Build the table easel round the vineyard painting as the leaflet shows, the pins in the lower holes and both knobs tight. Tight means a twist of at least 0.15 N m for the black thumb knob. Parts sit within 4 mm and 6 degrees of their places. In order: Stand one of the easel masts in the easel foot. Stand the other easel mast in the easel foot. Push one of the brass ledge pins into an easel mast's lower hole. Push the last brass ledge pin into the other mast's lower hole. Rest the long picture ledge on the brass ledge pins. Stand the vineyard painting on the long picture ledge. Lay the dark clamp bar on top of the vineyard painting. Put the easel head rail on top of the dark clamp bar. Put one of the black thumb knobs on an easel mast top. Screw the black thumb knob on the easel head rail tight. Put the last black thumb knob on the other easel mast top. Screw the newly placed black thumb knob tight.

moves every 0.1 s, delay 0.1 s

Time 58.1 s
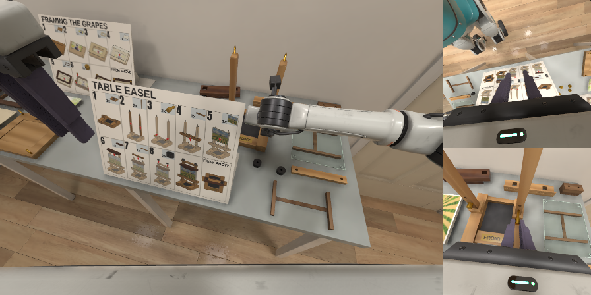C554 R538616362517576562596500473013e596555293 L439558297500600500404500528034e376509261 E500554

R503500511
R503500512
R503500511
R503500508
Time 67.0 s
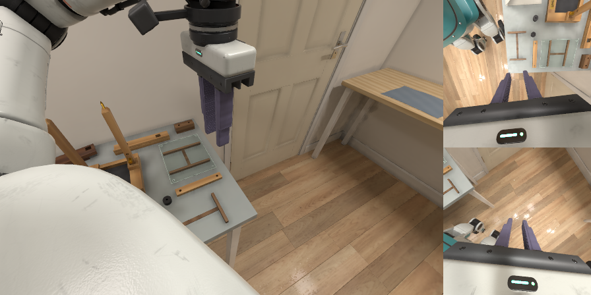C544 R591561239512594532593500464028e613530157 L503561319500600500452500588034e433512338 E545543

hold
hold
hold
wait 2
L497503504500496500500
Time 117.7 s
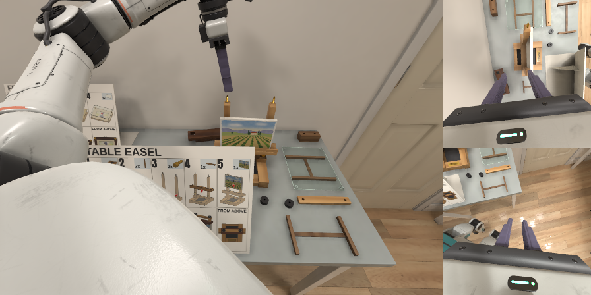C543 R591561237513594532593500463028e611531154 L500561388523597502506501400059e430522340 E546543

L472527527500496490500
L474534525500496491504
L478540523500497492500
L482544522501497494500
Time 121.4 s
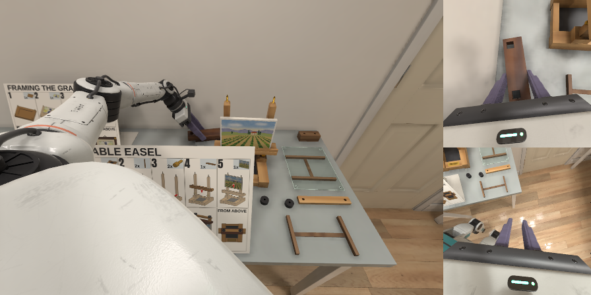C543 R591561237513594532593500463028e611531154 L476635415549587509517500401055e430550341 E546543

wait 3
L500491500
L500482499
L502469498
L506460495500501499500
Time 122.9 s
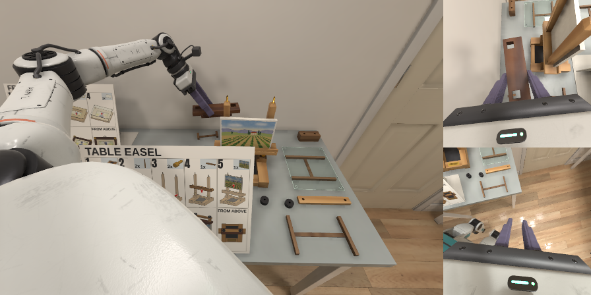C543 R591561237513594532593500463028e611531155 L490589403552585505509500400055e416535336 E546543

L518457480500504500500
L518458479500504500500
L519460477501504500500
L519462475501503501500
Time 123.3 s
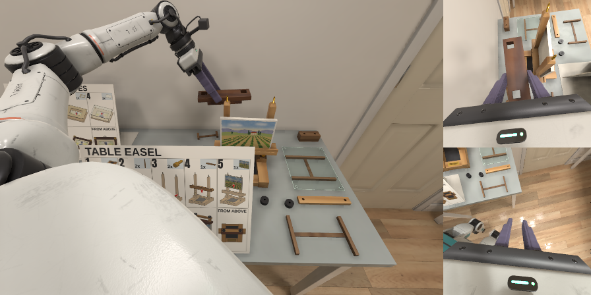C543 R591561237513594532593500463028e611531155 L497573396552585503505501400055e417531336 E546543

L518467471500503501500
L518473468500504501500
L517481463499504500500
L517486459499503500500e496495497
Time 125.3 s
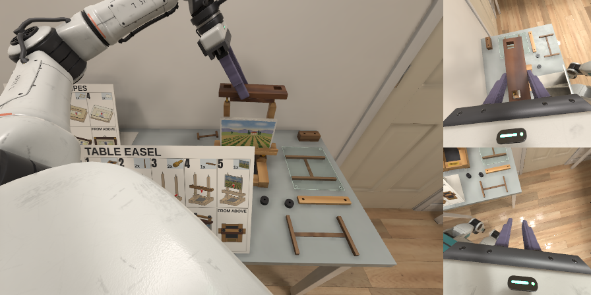C543 R591561237513594532593500463028e611531155 L515560372550587497494500400055e421527337 E546543

L500522505
L500521501
L500517500
L500515499
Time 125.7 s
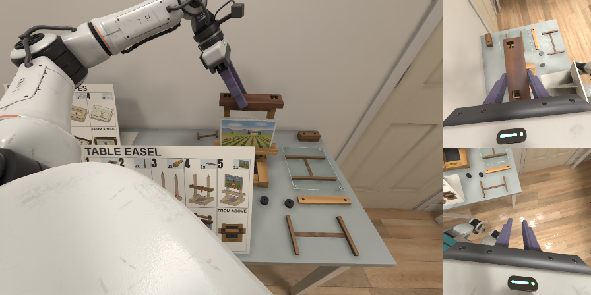C543 R591561237513594532593500463028e611531155 L515570373550587497494500400055e419530337 E546543

L499515500
L500514500
L500514500
L500513500
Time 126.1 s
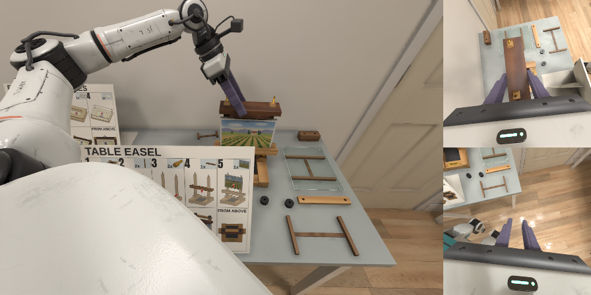C543 R591561237513594532593500463028e611531155 L515577373550587497494500400055e418532337 E546543

L500511500
L500508500e499497499
L500505500e499496499
L500502500
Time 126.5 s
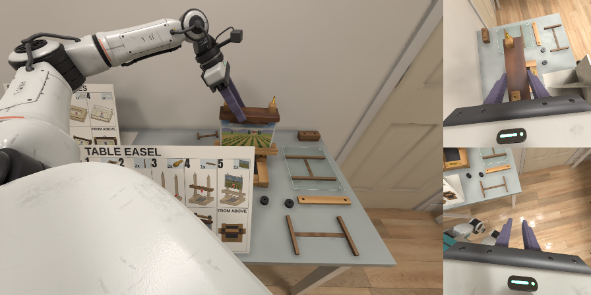C543 R591561237513594532593500463028e611531155 L515580373550587497494500400055e418531336 E546543

hold
hold
hold
L500500500500500500515
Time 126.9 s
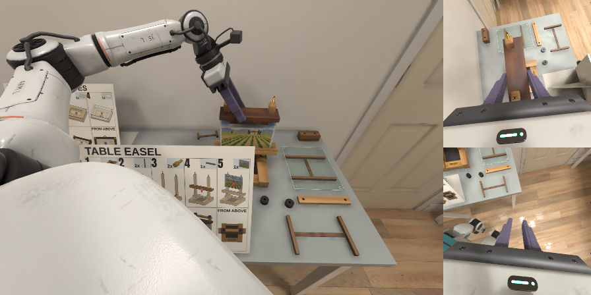C543 R591561237513594532593500463028e611531155 L515580373550587497494500400055e418531336 E546543

hold
hold
hold
hold
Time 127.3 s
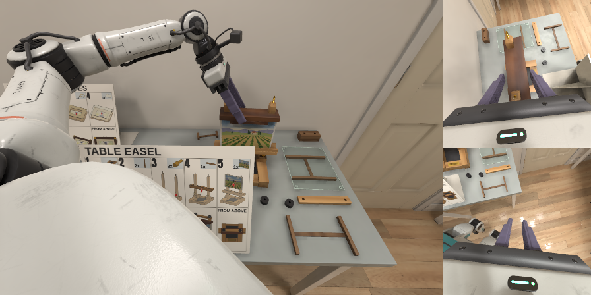C543 R591561237513594532593500463028e611531155 L515580373550587497494500400070e418531336 E546543

hold
L497492500
L493483500
L490475499
L491471496500500501497
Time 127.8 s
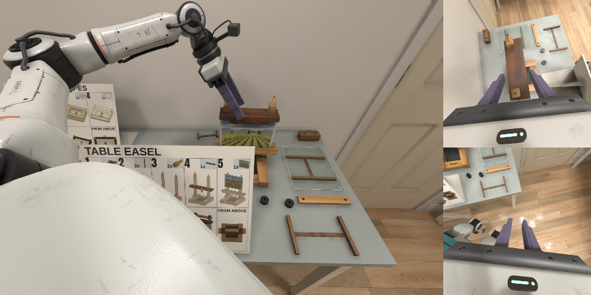C543 R591561237513594532593500463028e611531155 L512573373550586497494500400070e416531336 E546543

L501477489500500502500
L513488481500500503500
L524500472500500503496
L532506467500500504492
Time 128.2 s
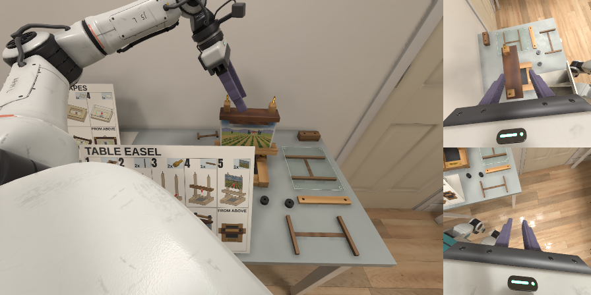C543 R591561237513594532593500463028e611531155 L517567365547588498495500400063e419528337 E546543

L535510465500500504500
L536511466500500504496
L536512470500500504500e532489509
L537513474499500504494e537489508
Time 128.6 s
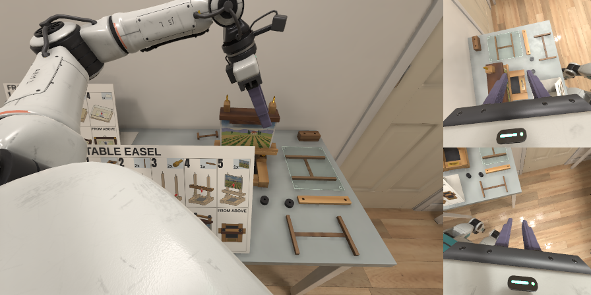C543 R591561237513594532593500463028e611531155 L533572351541591498495500400055e432524341 E546543

L540516478499500504500e542492507
L541520482499500504497e545494505
L541523485499499504500e547498503
L539525488499499503500e546502501
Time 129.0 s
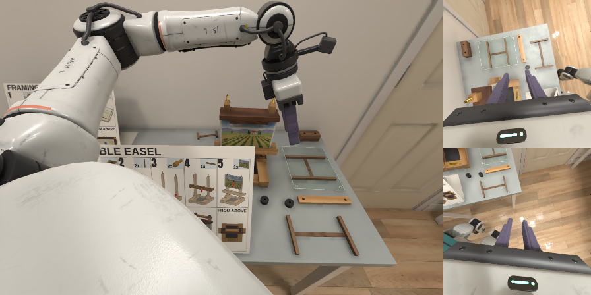C543 R591561237513594532593500463028e611531155 L552582342534594496496497400046e452522344 E546543

L537529489500499503500
L534533490501499502500
L531537490501499502500
L529540491501499501497
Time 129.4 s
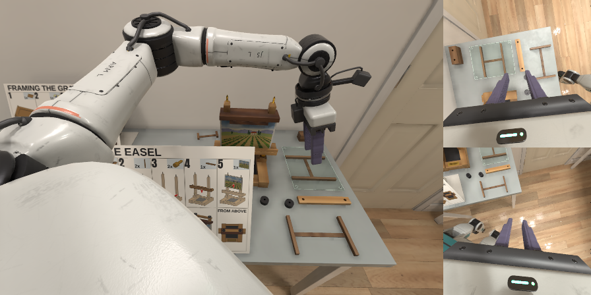C543 R591561237513594532593500463028e611531155 L565595338530595497497497400046e471526343 E546543

L529541492501499501500
L528541492501499501500
L528541491502499501500
L527539492502499501500
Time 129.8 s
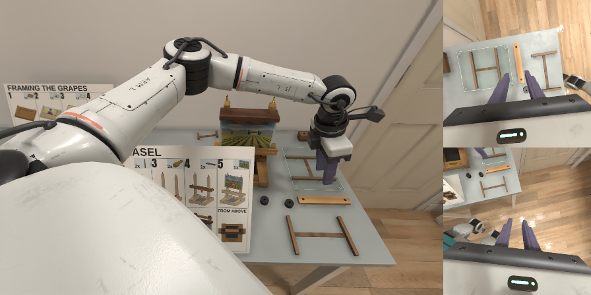C543 R591561237513594532593500463028e611531155 L578613334527596498498499400043e486534338 E546543

L522531494501499501500
L514522496
L507511499
hold
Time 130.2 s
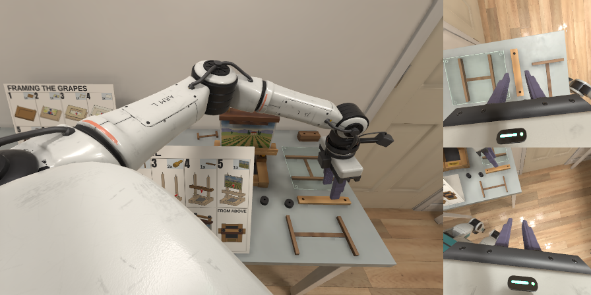C543 R591561237513594532593500463028e611531155 L585623332526597499499499400043e495540334 E546543

L500500501
hold
L500501500
L500507501
L500514501501500500500
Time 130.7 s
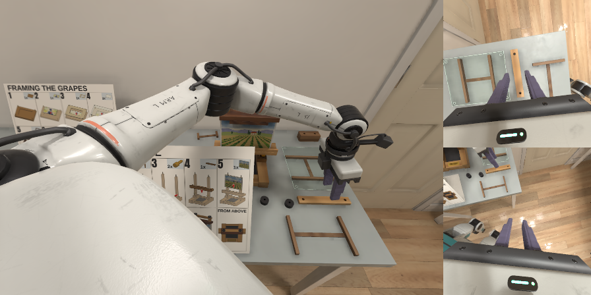C543 R591561237513594532593500463028e611531155 L585624333526597499499500400043e495541334 E546543

L500520500
L500523500
L500523501
L500520500
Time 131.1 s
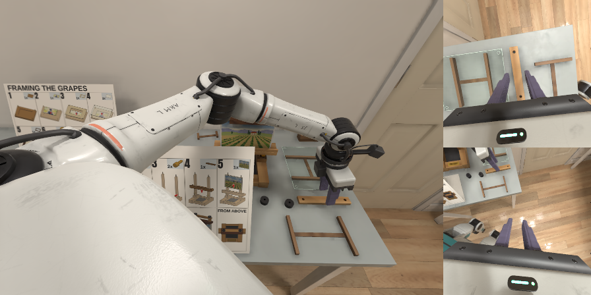C543 R591561237513594532593500463028e611531155 L585634333526597500499500400043e496546333 E546543

L500514500
L500509500
hold
L500502500
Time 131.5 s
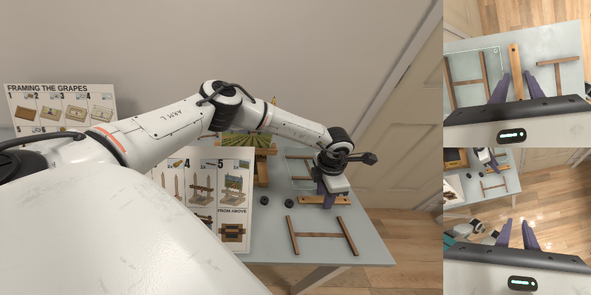C543 R591561237513594532593500463028e611531155 L585638333526597500499500400043e496548332 E546543

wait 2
L500500500500500500460
L500499500500500500460
L500500500500500500460
L500500500500500500469
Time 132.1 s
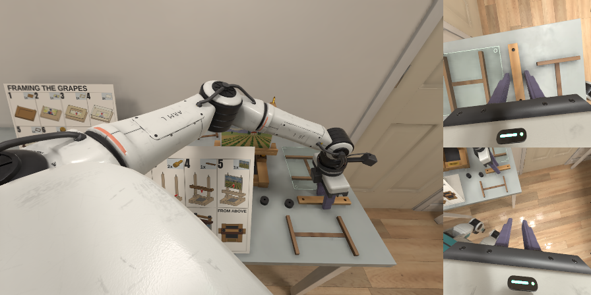C543 R591561237513594532593500463028e611531155 L585638333526597500499500400025e496548332 E546543

hold
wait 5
L500491500
L499480501e497486504
L494469503e492478508
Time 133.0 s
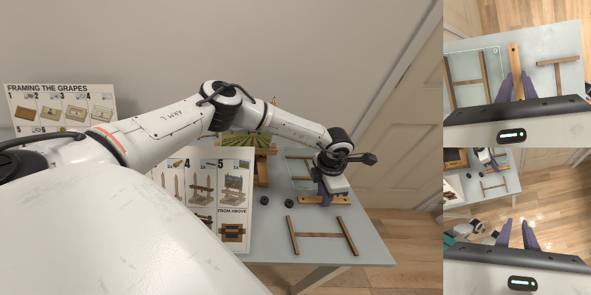C543 R591561237513594532593500463028e611531155 L585636333526596500499501400025e496546333 E546543

L486462506500500501500
L477460510
L469462513499501501500
L465463515
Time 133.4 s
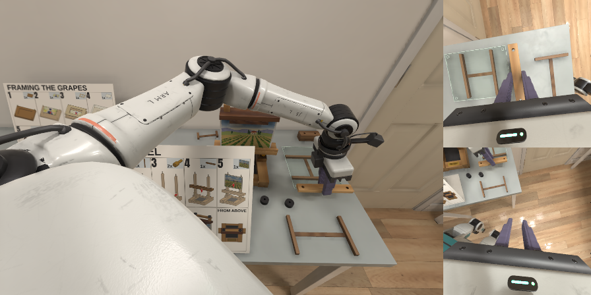C543 R591561237513594532593500463028e611531155 L577619336526597501499501400025e485535339 E546543

L465462515500501501500
L466461515
L467461515
L468460515499500500500
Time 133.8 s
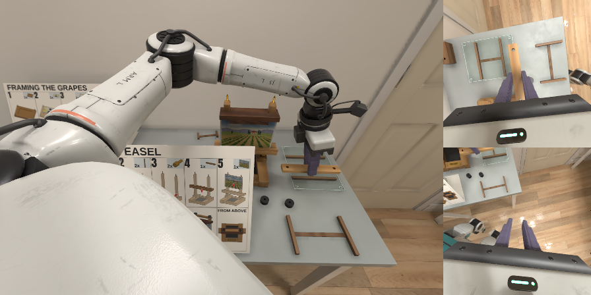C543 R591561237513594532593500463028e611531155 L562603342526597501498501400025e469527343 E546543

L468460515
L468460515
L468461516500500500500e468486499
L468462518
